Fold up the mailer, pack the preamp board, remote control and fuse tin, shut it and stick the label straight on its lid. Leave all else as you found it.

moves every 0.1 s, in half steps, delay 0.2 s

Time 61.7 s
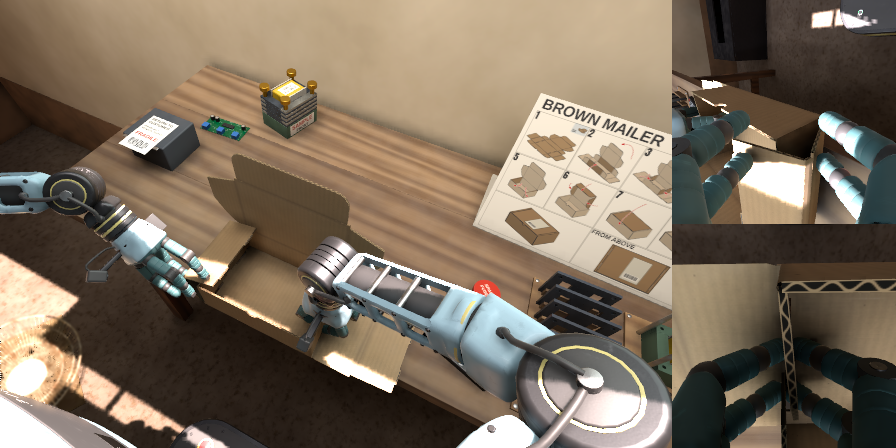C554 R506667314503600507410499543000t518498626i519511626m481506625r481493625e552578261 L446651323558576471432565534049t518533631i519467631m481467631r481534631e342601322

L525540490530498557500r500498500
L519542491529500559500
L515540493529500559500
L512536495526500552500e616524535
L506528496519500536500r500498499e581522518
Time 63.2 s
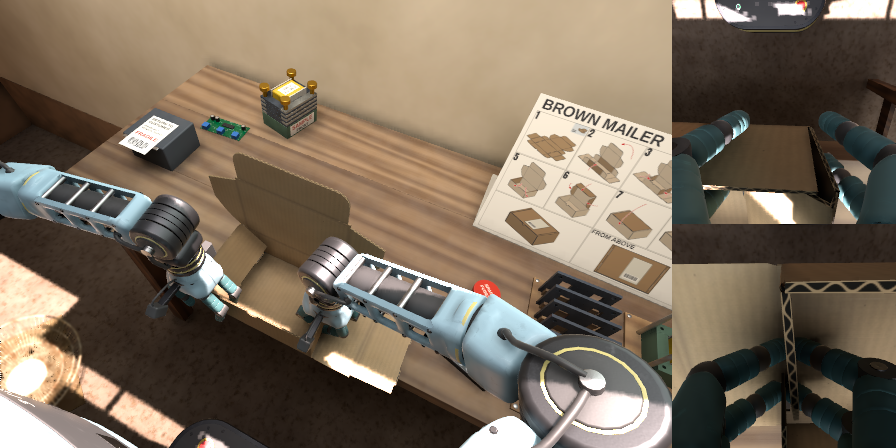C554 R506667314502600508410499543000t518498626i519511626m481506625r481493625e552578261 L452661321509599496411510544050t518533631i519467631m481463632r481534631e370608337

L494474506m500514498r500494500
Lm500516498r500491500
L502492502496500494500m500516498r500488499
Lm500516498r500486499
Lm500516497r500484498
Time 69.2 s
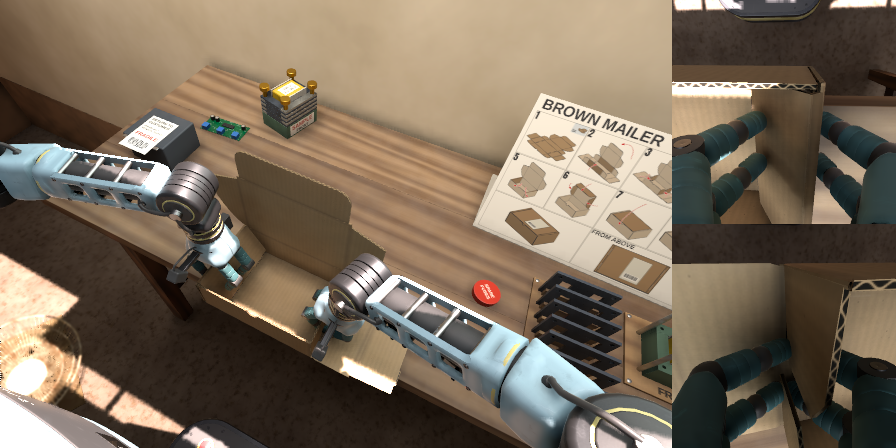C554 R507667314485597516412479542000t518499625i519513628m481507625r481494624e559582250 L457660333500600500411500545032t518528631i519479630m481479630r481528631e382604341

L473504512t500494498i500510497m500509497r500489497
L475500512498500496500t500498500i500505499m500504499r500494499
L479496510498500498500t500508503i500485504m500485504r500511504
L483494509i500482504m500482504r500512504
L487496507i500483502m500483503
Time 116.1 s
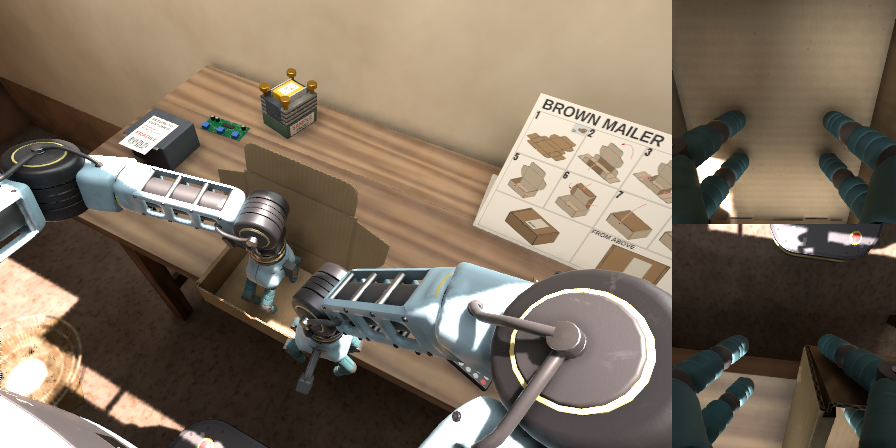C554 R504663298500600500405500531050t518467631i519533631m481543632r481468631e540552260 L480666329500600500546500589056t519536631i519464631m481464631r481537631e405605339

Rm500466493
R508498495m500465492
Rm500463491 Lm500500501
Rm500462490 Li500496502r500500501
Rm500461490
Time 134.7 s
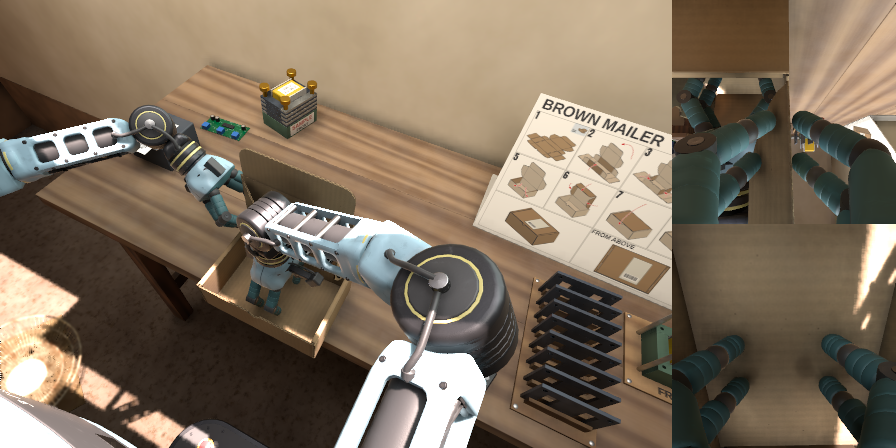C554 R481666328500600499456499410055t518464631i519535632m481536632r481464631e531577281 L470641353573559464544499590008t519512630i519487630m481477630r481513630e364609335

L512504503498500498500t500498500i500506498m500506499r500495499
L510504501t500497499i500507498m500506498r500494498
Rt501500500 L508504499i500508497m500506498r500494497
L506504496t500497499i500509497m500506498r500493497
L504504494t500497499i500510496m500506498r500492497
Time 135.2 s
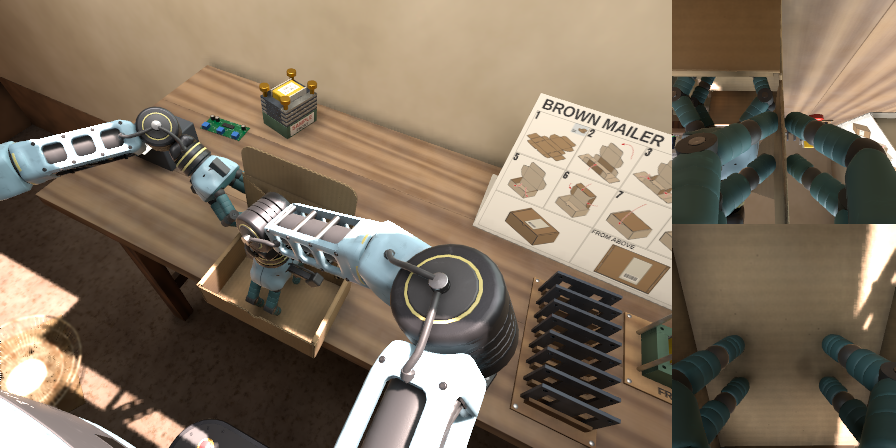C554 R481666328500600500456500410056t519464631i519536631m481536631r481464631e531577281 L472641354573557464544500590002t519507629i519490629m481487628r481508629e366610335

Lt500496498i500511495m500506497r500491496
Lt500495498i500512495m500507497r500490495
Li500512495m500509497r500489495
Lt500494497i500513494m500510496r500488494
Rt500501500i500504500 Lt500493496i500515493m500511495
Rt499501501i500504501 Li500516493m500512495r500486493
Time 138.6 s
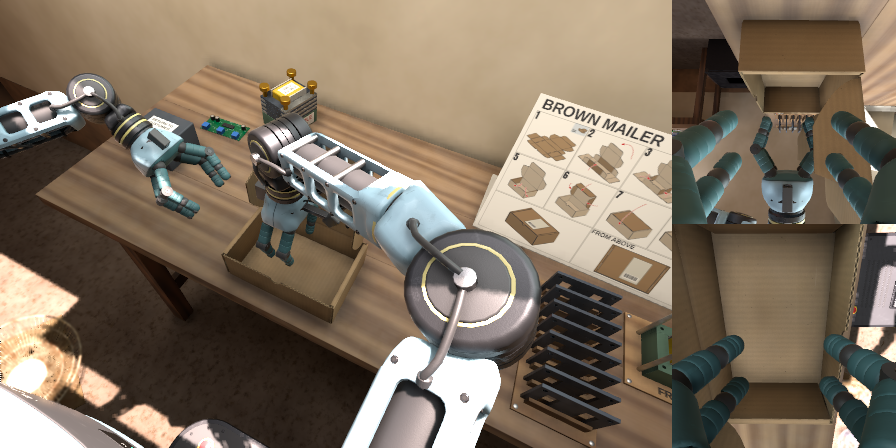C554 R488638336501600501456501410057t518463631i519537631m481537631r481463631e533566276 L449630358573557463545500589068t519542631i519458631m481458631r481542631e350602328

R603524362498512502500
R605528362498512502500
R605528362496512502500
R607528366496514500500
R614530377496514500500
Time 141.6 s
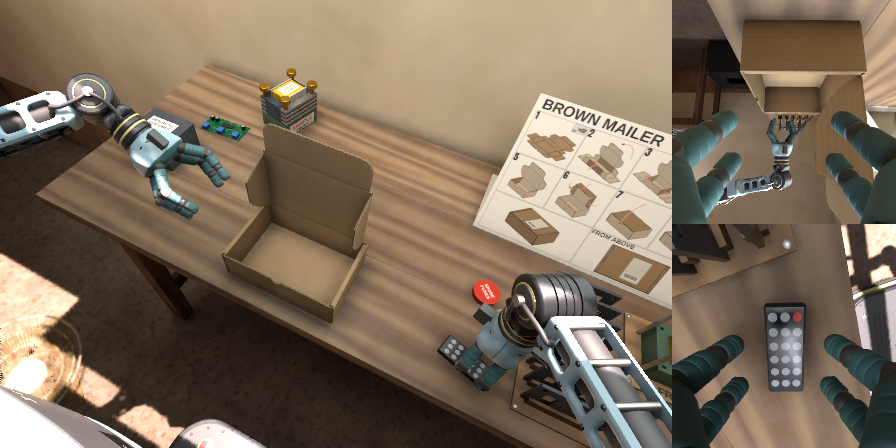C554 R570656295500600500430500428058t518463631i519537631m481537631r481463631e565583220 L449630357573557464545500590068t519542631i519458631m481458631r481542631e349602328

hold
hold
hold
R491524507t500505500i500494500m500495500r500505500
R485546513t500511500i500488500m500489500r500511500
R485558513t500512500m500488500r500511500
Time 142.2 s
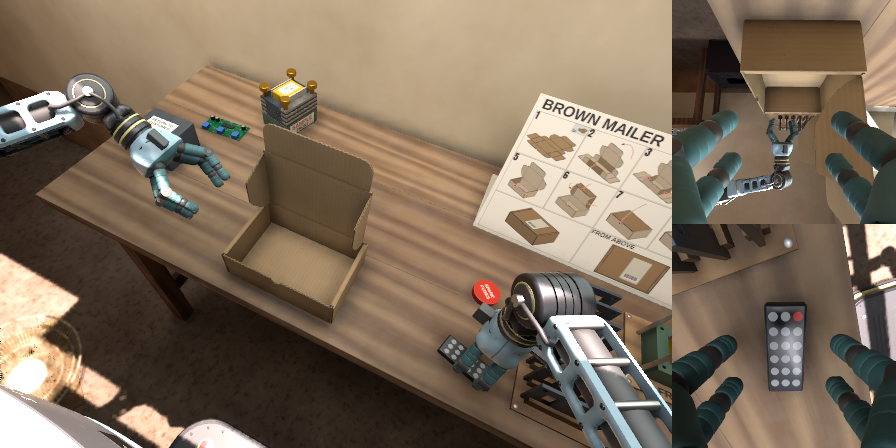C554 R569657295500600500431500428066t518459631i519541631m481541631r481459631e565583221 L449630357573557464545500590068t519542631i519458631m481458631r481542631e349602328

R489554507t500512500i500488500m500488500r500512500
R496538502t500511500i500489500m500488500r500512500
R498524498502500500500t500505499i500493499m500493499r500507499
Rt500506498i500490497m500490497r500510497
Rt500506498i500488497m500490497r500510497
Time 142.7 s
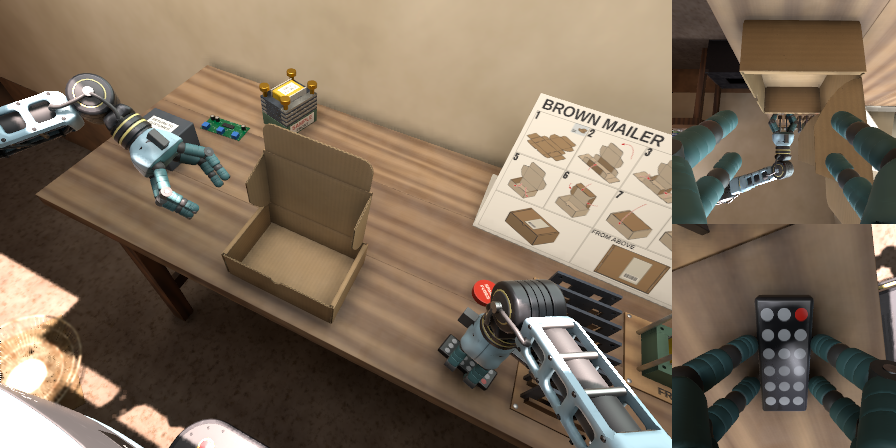C554 R568666297500600500431500428037t518474632i519527632m481527632r481474632e565585225 L449630357573557464545500590068t519542631i519458631m481458631r481542631e349602328

Rt500507498i500488497m500489497r500511497
Rt500508498i500487497m500488497r500512497
Rt500509497i500486496m500487496r500513496
Rt500510498i500484496m500485496r500515496
Rt500510497i500483495m500484495r500516495
Rt500511497i500482494m500483495r500517495
R500498498t500512497i500481494m500482494r500518494 L481504511504496506500t500488500i500512500m500512500r500489500
R500490498t500513497i500479494m500480494r500520494 L445514532509492517500
R500474498t500514496i500478493m500479493r500521493 L412524553512490527500t500488500i500512500m500512500r500489500
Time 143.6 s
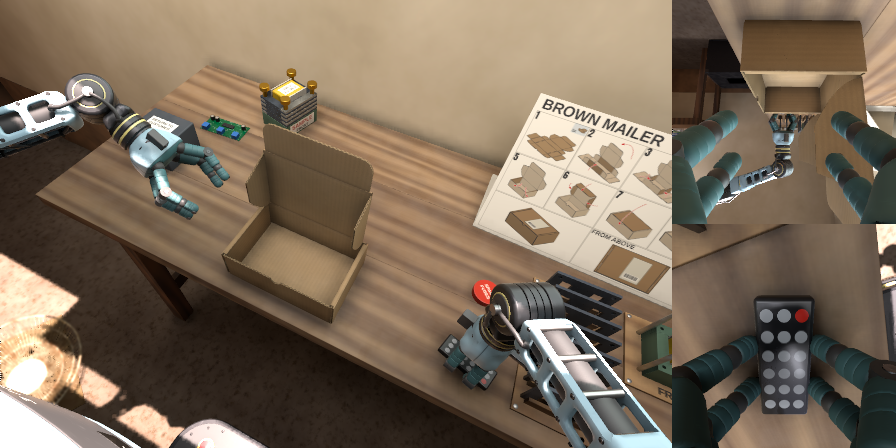C554 R568667297500600500431500428034t518475630i519526631m481525631r481475631e565585225 L448630357573558464544500590063t519540631i519460631m481460631r481540631e349602328

R498452498 L390530566515488533500t500488500i500512500m500512500r500488500
R496432498 L391530564515488533500t500497499i500505499m500505499r500494499
R498414498 L403528557514488529500t500486496i500521494m500521494r500478494
R500392498 L429520540510492523500t500497500i500504499m500504499r500495499
R500370498 L458512525t500487496i500519493m500520493r500481493
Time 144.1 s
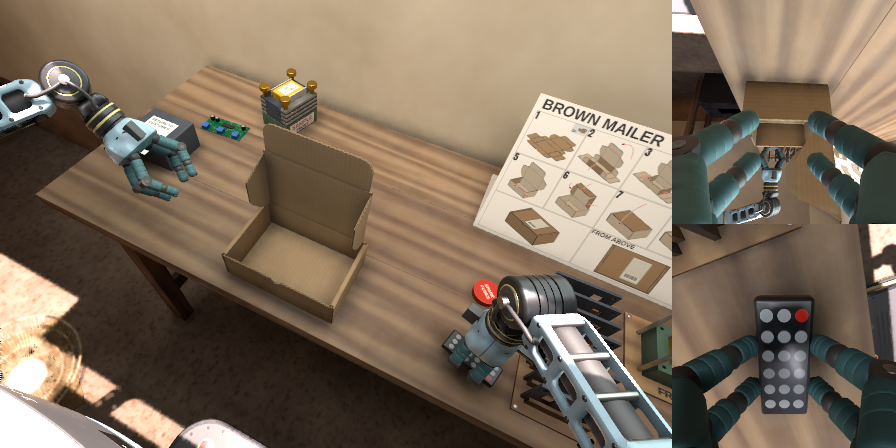C554 R568657297500600500431501428034t518475630i519526631m481525631r481475631e565584222 L429636369563574475537500593030t519523630i519477630m481477630r481523630e344598324

R498362498 Lt500503502i500497502m500497502r500503502
R498372498 Li500494503m500495503r500505503
R498402498 Lm500490504r500509504
R498442498
hold
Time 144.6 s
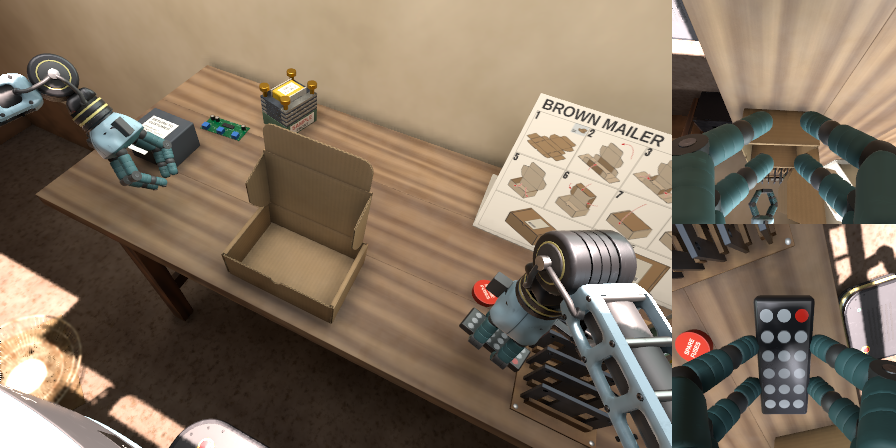C554 R568632297500600501431501428034t518475630i519526631m481525631r481475631e564579220 L423638373559578478535500594024t519521631i519481631m481481631r481519631e344598324

Lm500499500
Lr500501500
R500498498i500477492m500478493r500522493
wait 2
B503500496
B513501483
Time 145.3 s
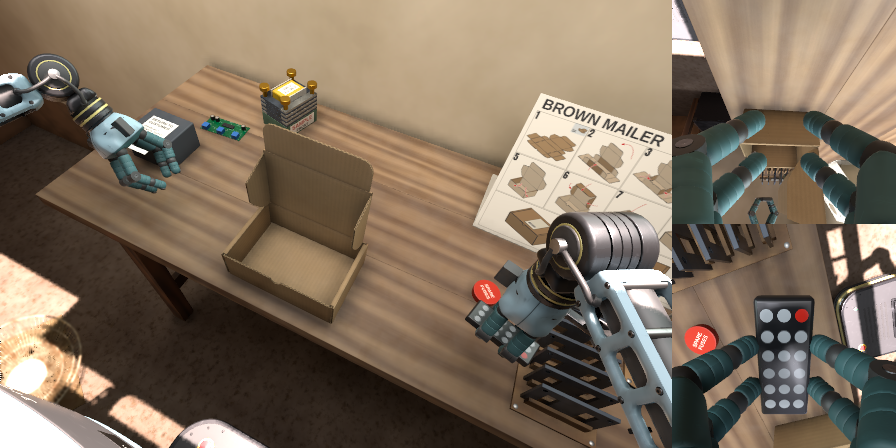C554 R568629297500600500431500428034t518475630i519526631m481525631r481475631e564578220 L423638373558578478535500594027t519522631i519478631m481479631r481521631e344598324

B527502465
B539502450
B546502441
B547502439
B543502443
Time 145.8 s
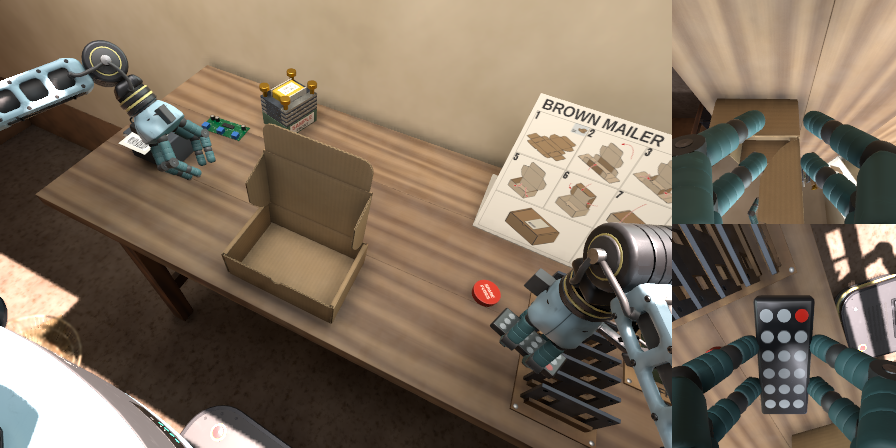C554 R581629293500600500422500437034t518475630i519526631m481525631r481475631e567578217 L448638386555578471547500588027t519522631i519478631m481478631r481521631e363598349

B534502455
B521502472
hold
hold
hold
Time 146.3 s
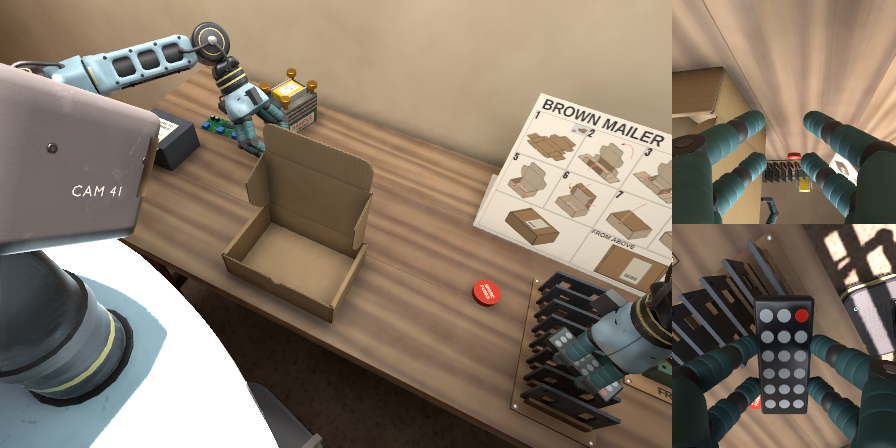C554 R594630286500600500414500449034t518475630i519526631m481525631r481475631e570578212 L475638397550578463559500581027t519522631i519478631m481478631r481522631e384598371

hold
hold
hold
hold
hold
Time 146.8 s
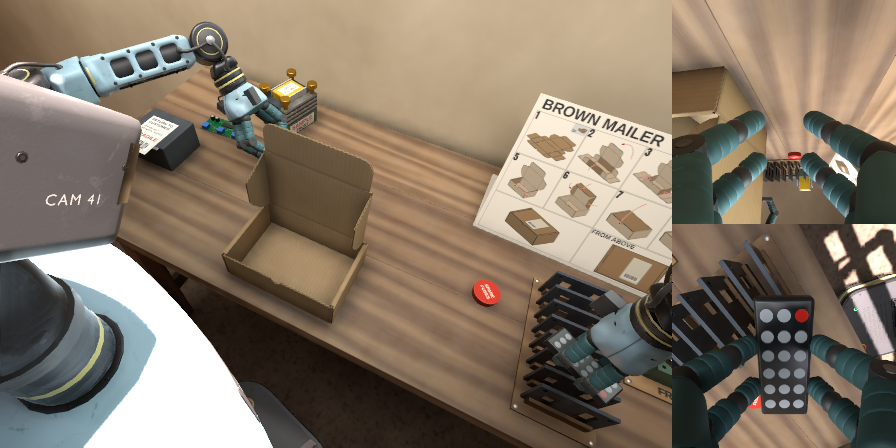C554 R594629286500600500414500448034t518475630i519526631m481525631r481475631e570578213 L474638397551578464559500581027t519522631i519478631m481478631r481522631e385598371

hold
hold
L500500498
hold
hold
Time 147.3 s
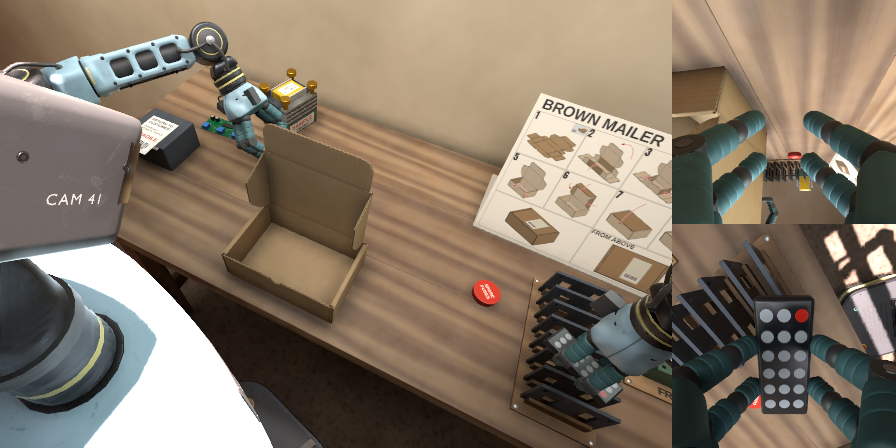C554 R593629286500600500414500448034t518475630i519526631m481525631r481475631e570578213 L474638397551578464558500581027t519522631i519478631m481478631r481522631e384598371

L465500533507496511500
L434500567514490523500
L408502597522486532500
L399502606523486536500
L395502608523486536500
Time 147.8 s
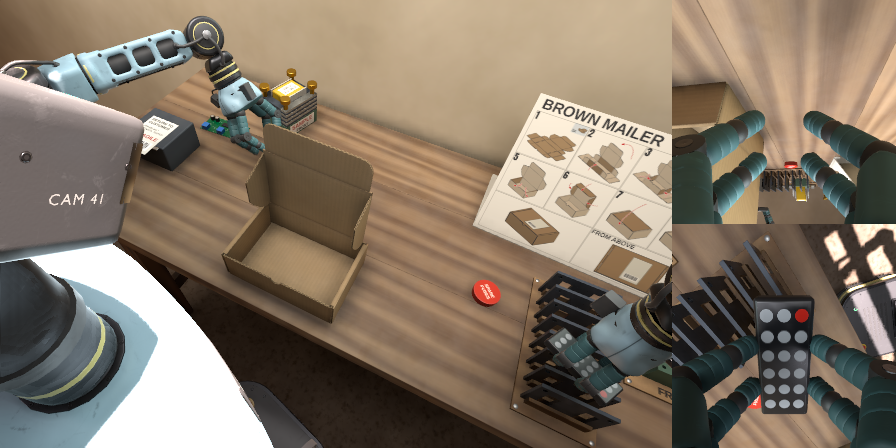C554 R593629286500600500414500448034t518475630i519526631m481525631r481475631e570578213 L466638405545584470555500583027t519522631i519478631m481478631r481522631e384597371

L395502608521486536500
L395500606521486534500
L397500608519486534500
L397500608519488534500
L399508606517488533500
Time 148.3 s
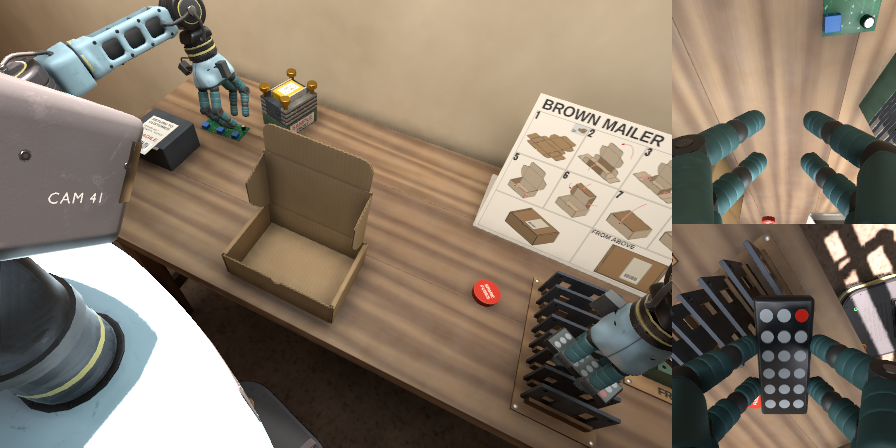C554 R593629286500600500414500448034t518475630i519526631m481525631r481475631e570578213 L445639427525596486547500588027t519522631i519478631m481478631r481522631e387595372

L410536591518488531500
L428566575516488531500
L452586546514490527500
L476586522512492521500
L489562507
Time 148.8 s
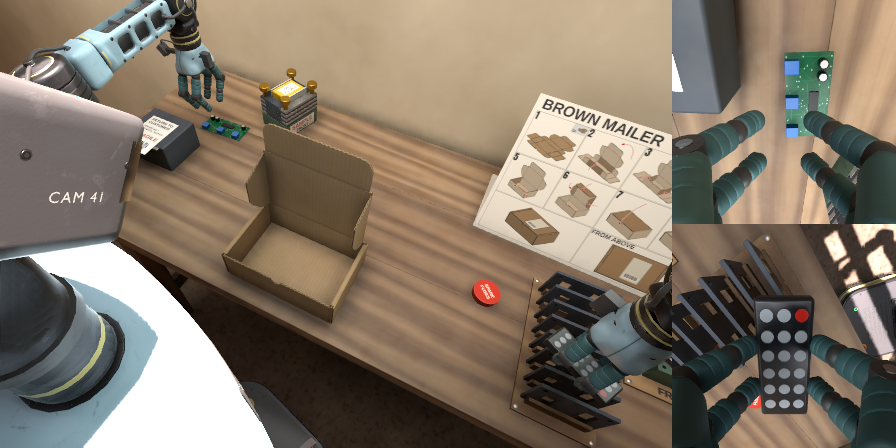C554 R593629286500600500414500448034t518475630i519526631m481525631r481475631e570578213 L427648445506600496540501592027t519522631i519478631m481478631r481522631e397596376

L498534500506498506500
hold
hold
hold
hold
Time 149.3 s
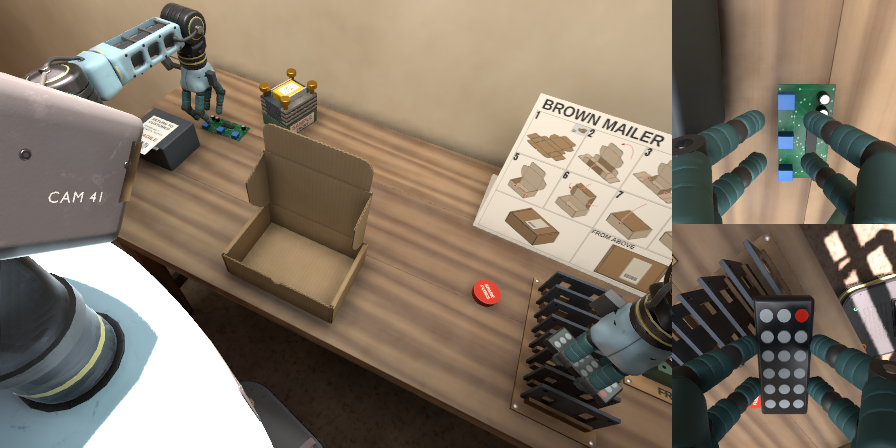C554 R593629286500600500414500448034t518475630i519526631m481525631r481475631e570578213 L426656447500600500538500593027t519522631i519478631m481478631r481522631e397598376

L502524498
L506546498
L506554498
L504546498
L500532498
L498522498
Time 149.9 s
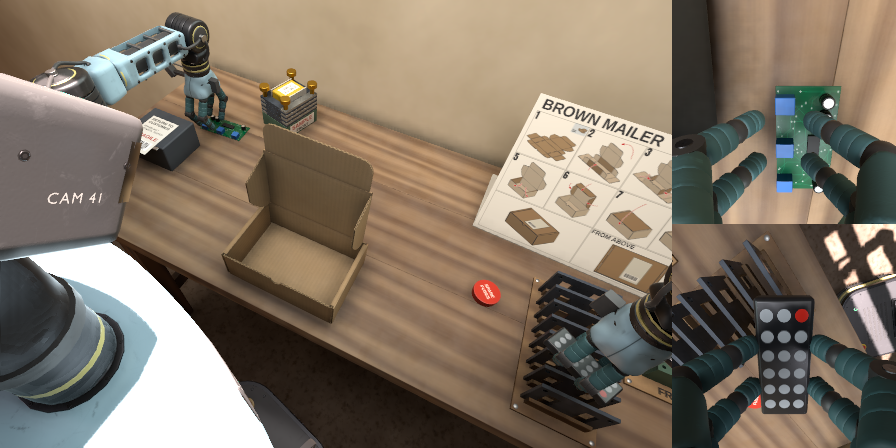C554 R593629286500600500414500448034t518475630i519526631m481525631r481475631e570578213 L427662447500600500538500593027t519522631i519478631m481478631r481522631e399601376

L498512498
hold
hold
hold
L498508498t500495500i500506500m500505500r500496501
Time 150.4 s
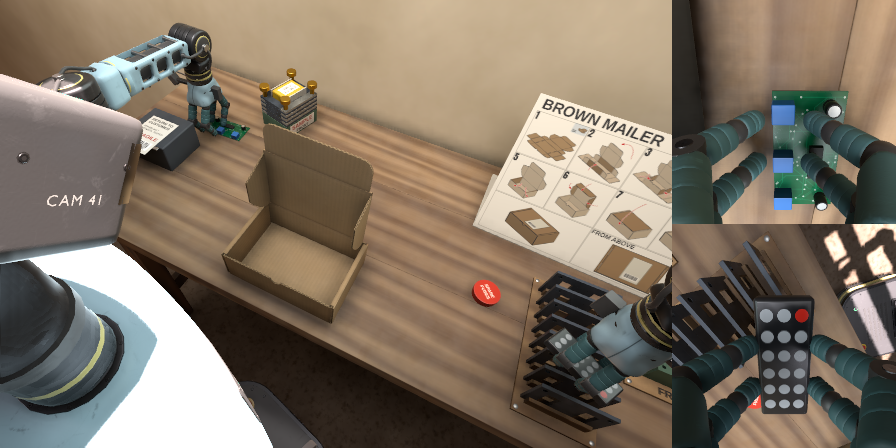C554 R593629286500600500414500448034t518475630i519526631m481525631r481475631e570578213 L427666447500600501538499593027t519522631i519478631m481478631r481521631e399602376

L498510498
Lt500495500i500506500m500505500
L498512496t500495500i500506500m500505500r500496500
L498512496498500502500t500495500i500501500m500501500r500495500
Lt500495500i500500499
Lt500500499
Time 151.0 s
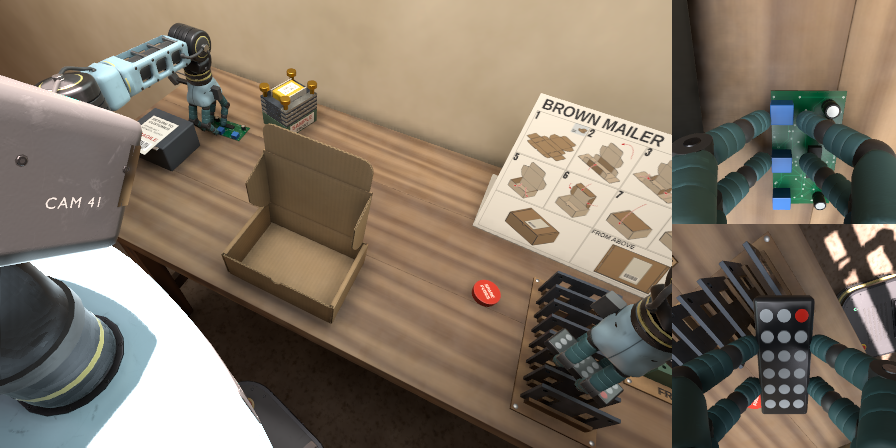C554 R593629286500600500414500448034t518475630i519526631m481525631r481475631e570578213 L427666447501600501538499593015t519515631i519483632m481483632r481520631e399602376

Lt500501500
hold
Lt500497499i500505498m500506498r500496499
L496508496t500491497i500513496m500513495r500488496
L496502496t500487495i500520492m500520492r500481493
L498498498t500488495i500519492m500520492r500481493
L498494498t500487494m500516493r500486494
hold
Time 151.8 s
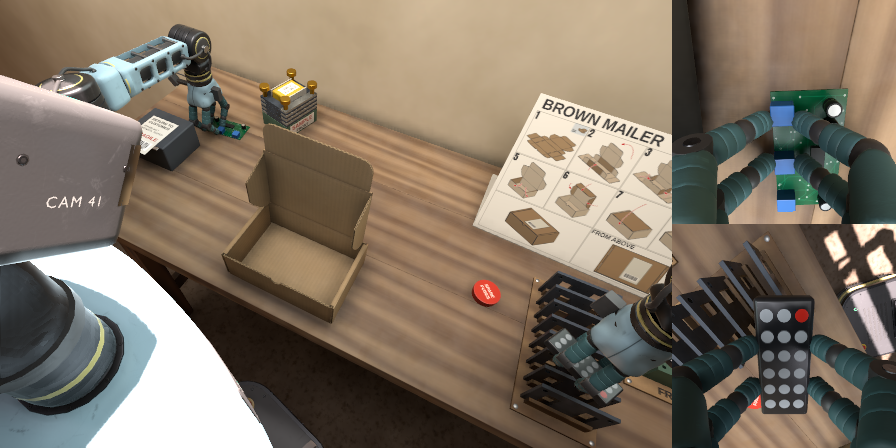C554 R593629286500600500414500448034t518475630i519526631m481525631r481475631e570578213 L427666447500600501538499593012t519513631i519485630m481487630r481515629e399602376

Lt500488495i500518492
L498498496
L500502496
L500506498
L500508498
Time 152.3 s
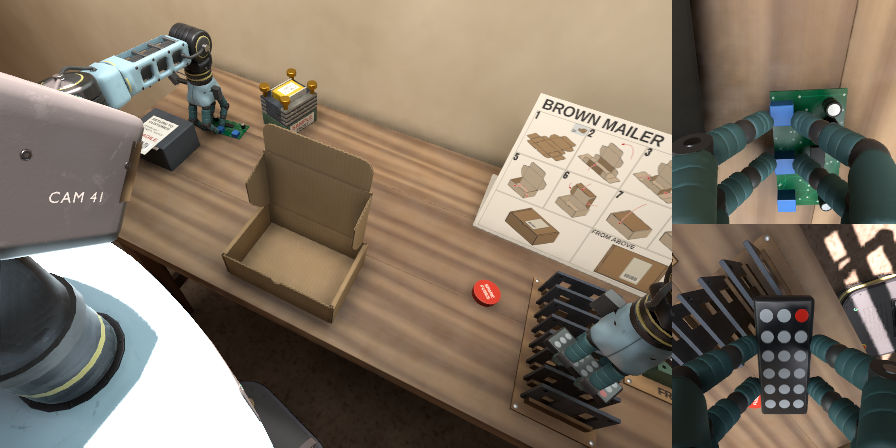C554 R593629286500600500414500448034t518475630i519526631m481525631r481475631e570578213 L427666447500600500538500593011t519512630i519485630m481487630r481515629e399602376

L498508498
hold
hold
L498508498t500489496i500516494m500513495r500488496
L498510498t500491497i500513495m500510496r500491497
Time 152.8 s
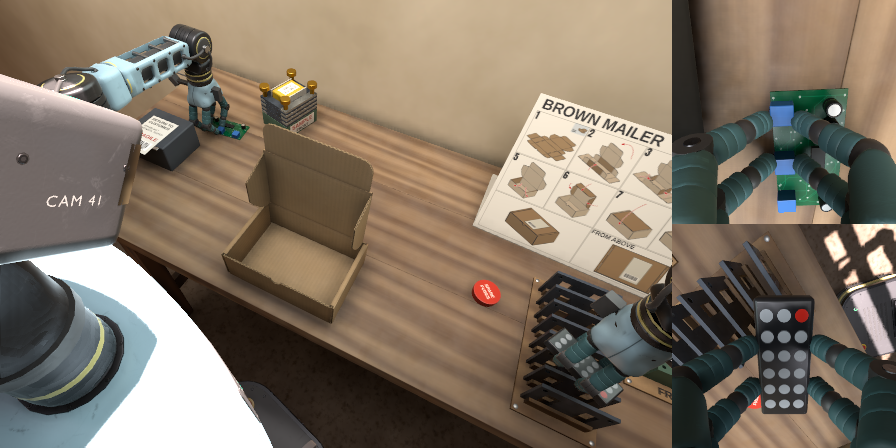C554 R593629286500600500414500448034t518475630i519526631m481525631r481475631e570578213 L427666447500600500538500593012t519513631i519485630m481487630r481515630e400602376

Lt500493497i500511496m500508497r500493498
L498512498t500494498i500510497m500506498r500495498
Li500508497m500505499r500496499
Lt499495499m500504499r500496499
Li500507498m500503499r500496499
Li500506498r500497499
hold
Lm500503499
Lt500496498
hold
L498508498t500492497i500512496m500509497r500492497
L498504498t500487495i500519492m500516493r500485494
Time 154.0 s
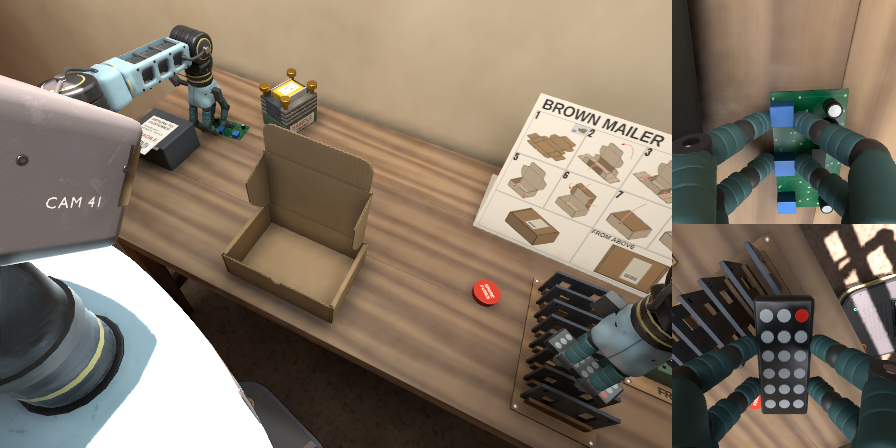C554 R593629286500600500414500448034t518475630i519526631m481525631r481475631e570578213 L427667447500600500538500593013t519513630i519484630m481486630r481516630e400602376

L498496498t500486494i500522490m500519492r500482492
L498490498t500486494
L498474498m500518492
L498454498
L498432496
L500412496
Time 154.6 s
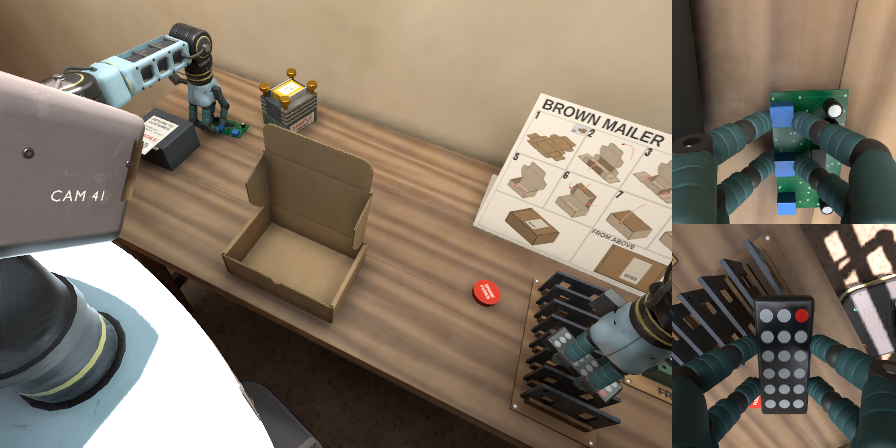C554 R593629286500600500414500448034t518475630i519526631m481525631r481475631e570578213 L427664447500600500538500593011t519512630i519485630m481487630r481514629e399601376

L511400489500482500500
L532388476500448500500
L548400448500428500500
L553428408500430500500e449478486
L552460374498446500500
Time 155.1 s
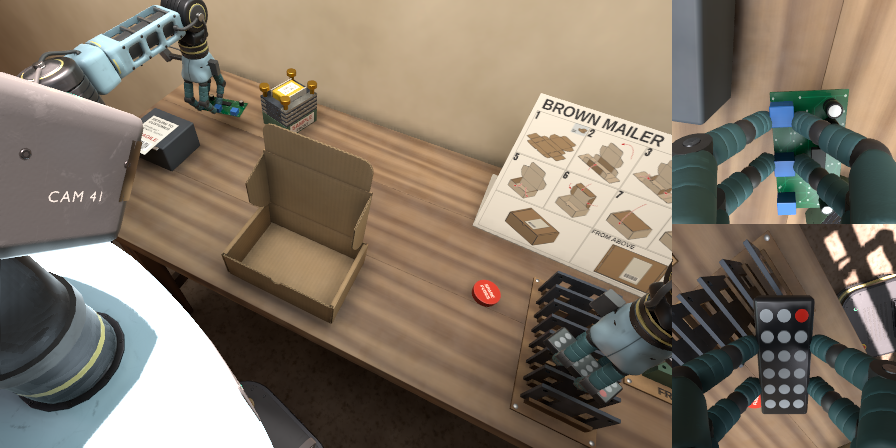C554 R593629286500600500414500448034t518475630i519526631m481525631r481475631e570578213 L431644444500600501518499598011t519512630i519485630m481487630r481514629e396595376

L546486353498462498500
L542500345496470498500
L540504345496474498500
L540506345494474500500
L540506345496474500500
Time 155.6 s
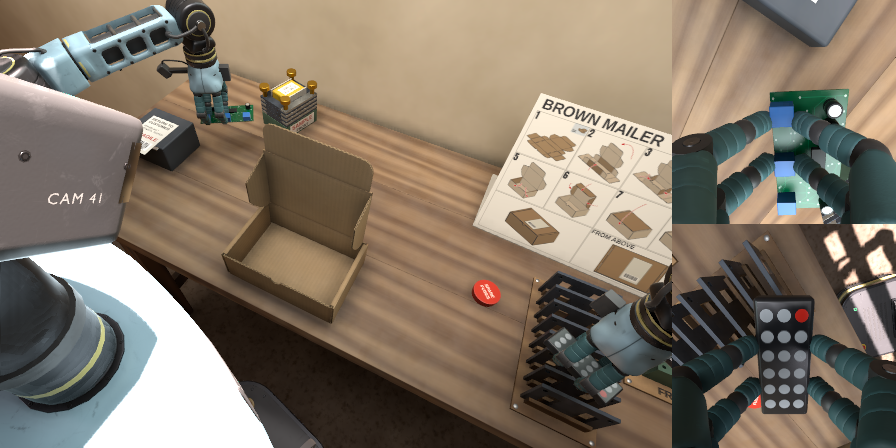C554 R593629286500600500414500448034t518475630i519526631m481525631r481475631e570578213 L441640417500600502488498599011t519512630i519485630m481487630r481514629e381593369

L538506355496476500500
L532504372496480500500
Rt500513497i500476491r500521493 L524502406496486498500
L513502443
L506502474496496500500
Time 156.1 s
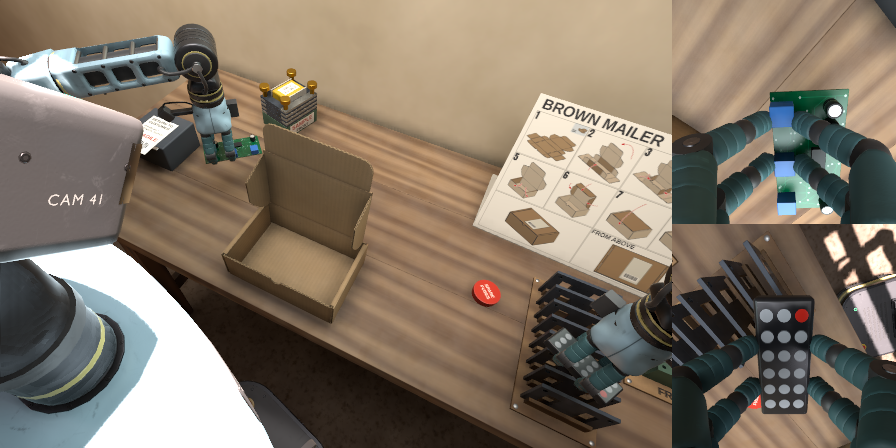C554 R593629286500600500414500448034t518475630i519525631m481525631r481475631e570578213 L449641390499600502473498596011t519512630i519485630m481487630r481514629e376592366

hold
hold
hold
L498498498 B500500501
B496500510
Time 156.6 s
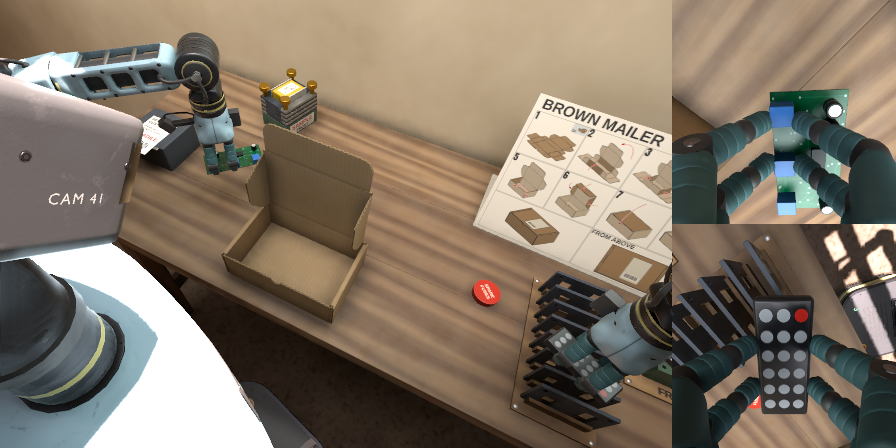C554 R593629286500600500414500448034t518475631i519525631m481525631r481475631e570578213 L450641387499600500471500596011t519512630i519485630m481487630r481514629e377592366

B490500527
L496498498500500498500 B483500545
B478499558
B475499563
B477499560
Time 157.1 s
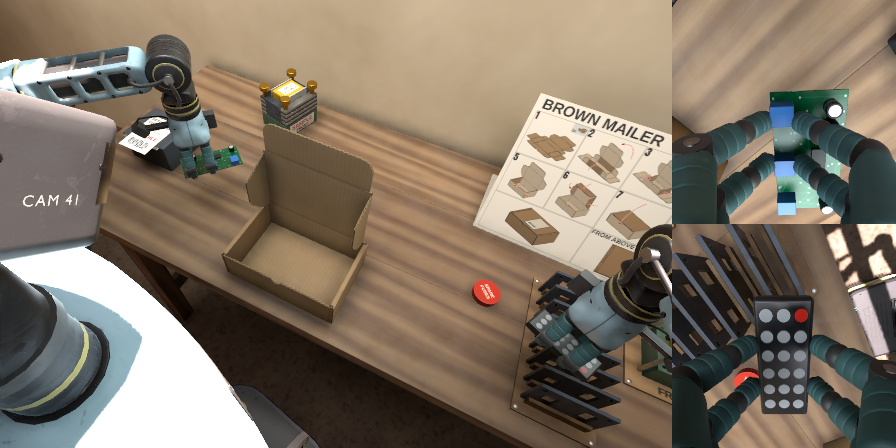C554 R586629298500600500421500439034t518475631i519525631m481525631r481475631e570578222 L432641382500600500460500592011t519512630i519485630m481487630r481514629e361592352

B481500550
B488500533
B495500515
hold
hold
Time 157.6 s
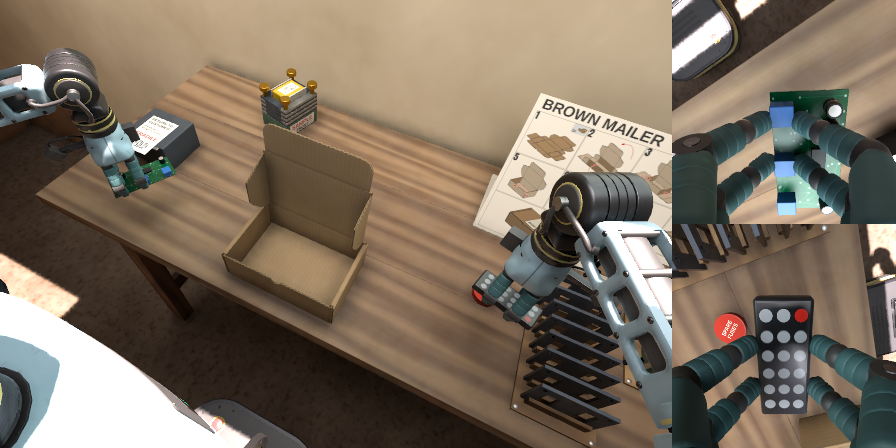C554 R572629311500600500431500428034t518475631i519525631m481525631r481475631e569578235 L407641371500600500447500585011t519512630i519485630m481487630r481514629e343592332

hold
hold
L496498496
hold
hold
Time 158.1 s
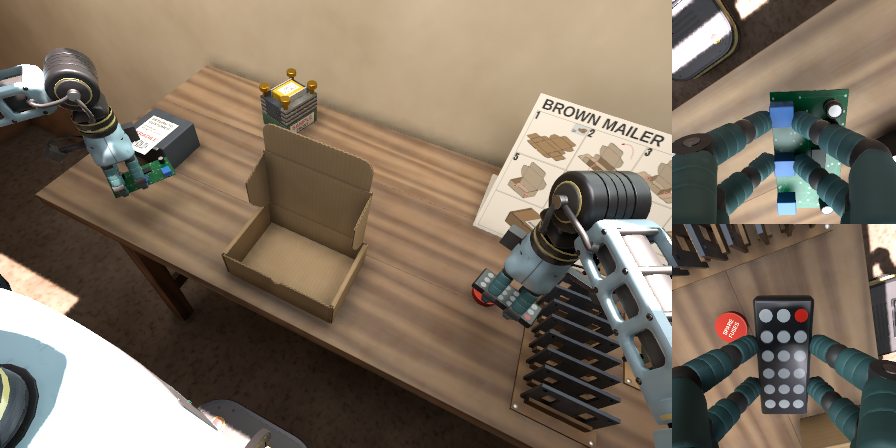C554 R573629311500600500431500428034t518475631i519525631m481525631r481475631e569578234 L408641371500600500447500585011t519512630i519485630m481487630r481514629e343592332

R447506486500522498500 L525486466500476500500
R394512472502544496500 L547474434500452500500
R349518458502560494500 L566464407500434500500
R335520455504566496500 L568464399500430500500
R333520459502568496500 L563468409500436500500
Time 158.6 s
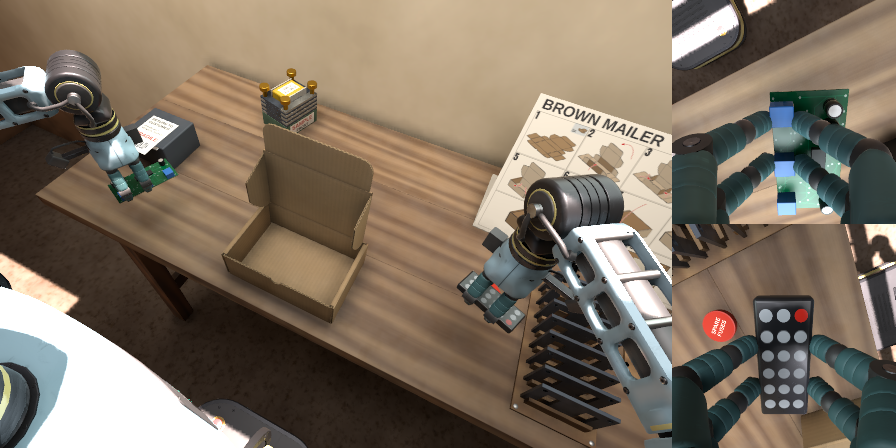C554 R560631308503600501419503442034t518475631i519525631m481525631r481475631e569579231 L414638364500600500431500573011t519512630i519485630m481487630r481514629e344593334

R332522471502570496500e499474544 L552474426498446500500
R334522499502572496500e491454594 L534482453498464500500
R337522529500572496500e479444639
R347522562500570498500e456444673 L505496490t500487495m500517493r500482492
R355522587500566498500e435456685
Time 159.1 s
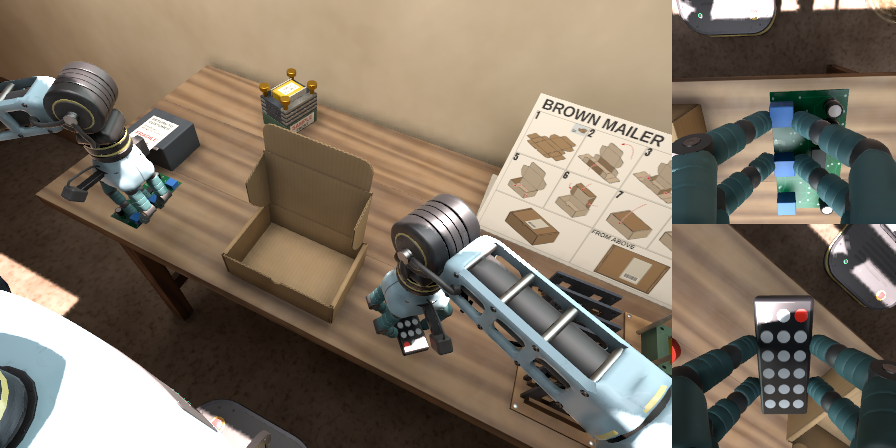C554 R527635305508600501401508487034t518475631i519525631m481525631r481475631e568573243 L424633350499600500411499545011t519512630i519485630m481487630r481514629e350594340

R360520599500566498500e413466682
R364520602500564498500 L500498498500500498500
R378518591502556498500
R398514574502546498500e396472600
R434508547502530498500e421466558
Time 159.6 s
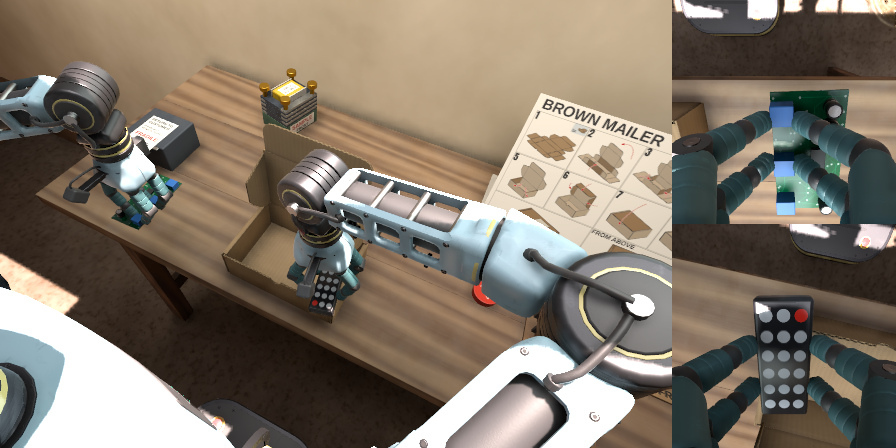C554 R500639323511599495406512532034t518475631i519525631m481525631r481475631e551567279 L424633350500600500410500544011t519512630i519485630m481486631r481514629e350593340

Re452470526 L500498496
R489498507
hold
R502500500502500502500
R500500500
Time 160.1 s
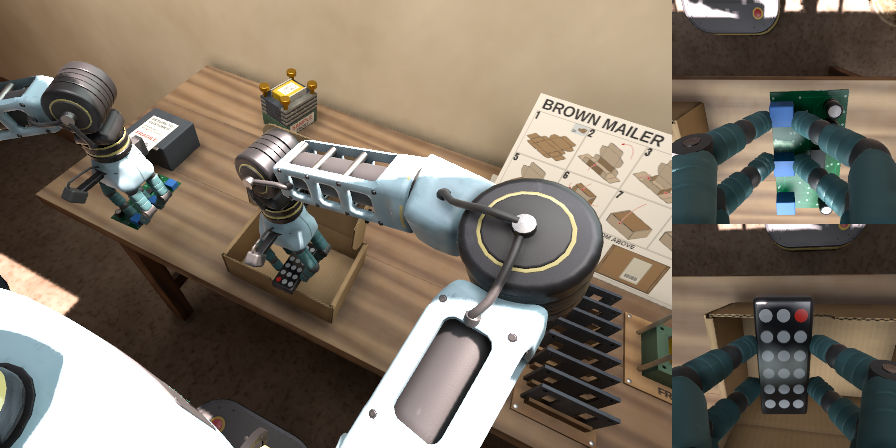C554 R491641329512599494411513544034t518475631i519525631m481525631r481475631e541562286 L424633350500600500410500544011t519512630i519485630m481486631r481514629e350594340

R511504515
R529510540502500500500
R542530555
R540558553
R534584533
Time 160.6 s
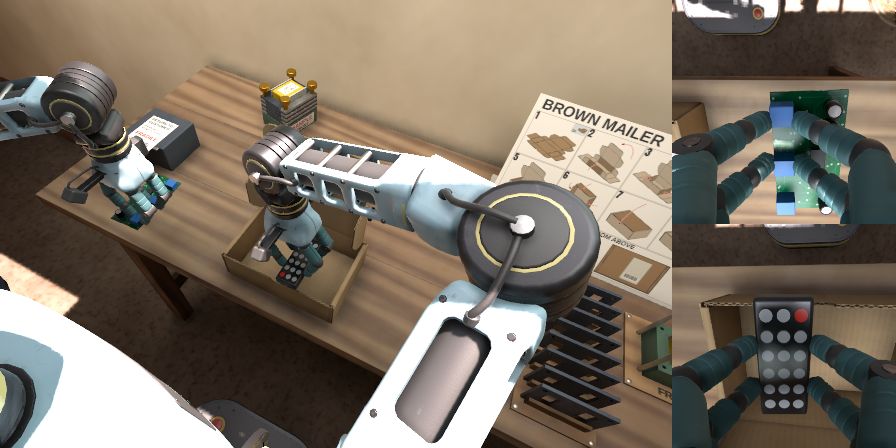C554 R494642335511599494411512544034t518475631i519525631m481525631r481475631e541564287 L424633350500600500410500544011t519512630i519485630m481486631r481514629e350594339

R529600510
R527596494
R525578488
R519556487
R513538491
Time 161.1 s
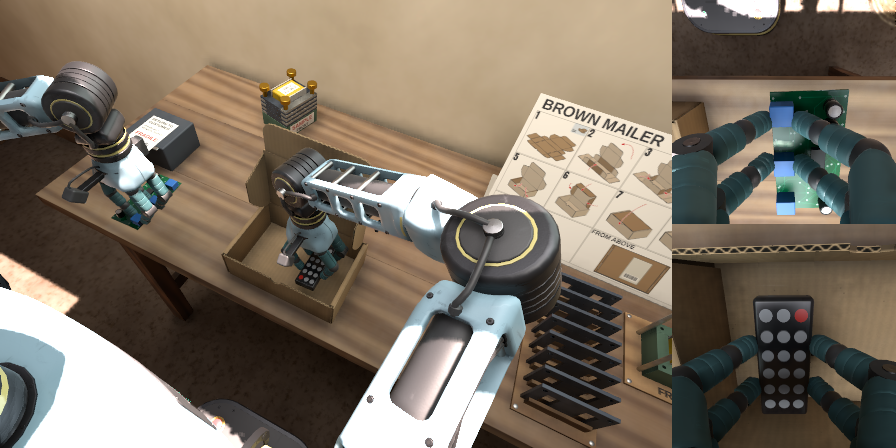C554 R500660338511599494411512544034t518475631i519525631m481525631r481475631e542573290 L424633350500600500410500544011t519512630i519485630m481486631r481514629e350594339

R506524494
R502514496
hold
Li501522489m501518492r501482491
hold
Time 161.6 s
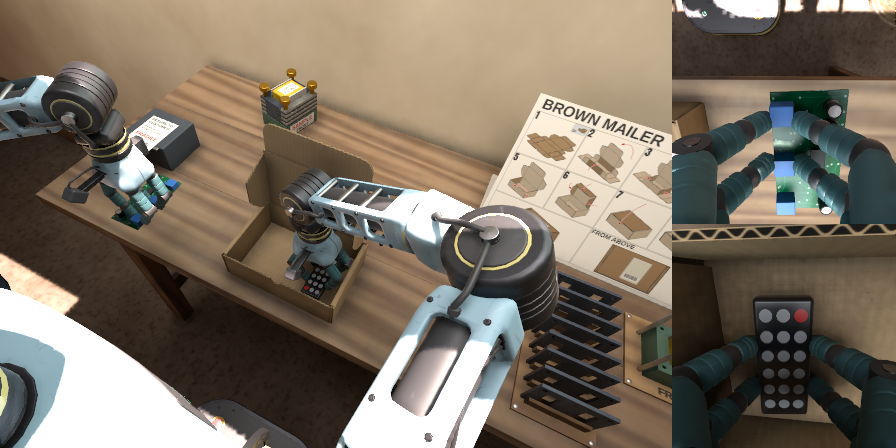C554 R502665338511599495411512544034t518475631i519525630m481525631r481475631e542576290 L424633350500600500410500544011t519512630i519485630m481486630r481514629e350593339

hold
R458404469t500507498i500488497m500489497r500511497
R428336446t500501500i500501500m500501500r500501500
R462406473t500498500i500502500m500502500r500498500
R525544514t500496500i500504500m500504500r500496500e497524512
R555608536t500496500 Le502484502
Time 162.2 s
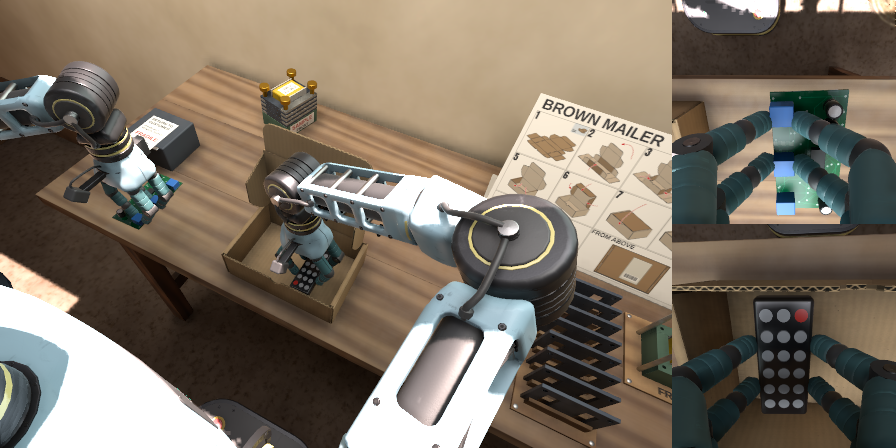C554 R495649333511599496411511544038t518474631i519527631m481527631r481473631e542567287 L424633350500600500410500544011t519512630i519485630m481486630r481514629e350593339

R546584530 Le500472500
R519534510500500500500m500502500r500498500e500518506 L504500500e496464498
R504506498t500499500i500501500 Le496458494
Ri500501500 Le496452494
L500498496e498462496
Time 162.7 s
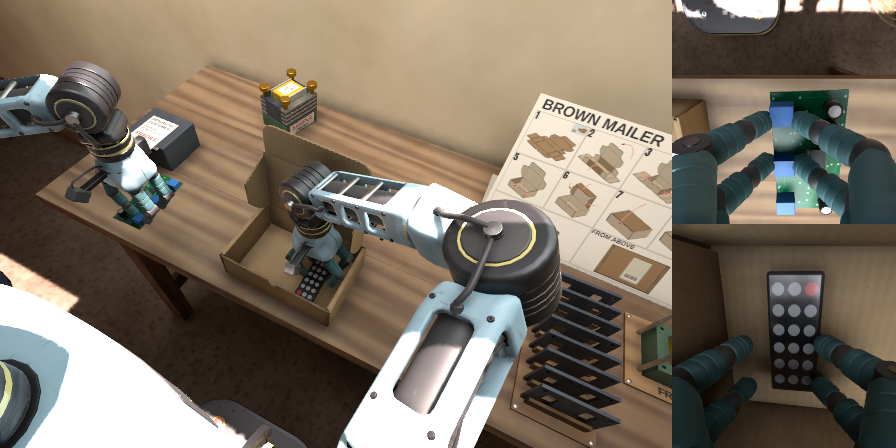C554 R502663338511599494411512544044t518470631i519530631m481530631r481470631e542574290 L424633350500600500410500545011t519512630i519485630m481486630r481514629e349589339

R494480504 L522508476e513468509
R481452507 L553518444
R474416504 L586524427
R471390492 L612522429
R469390463 L629518444
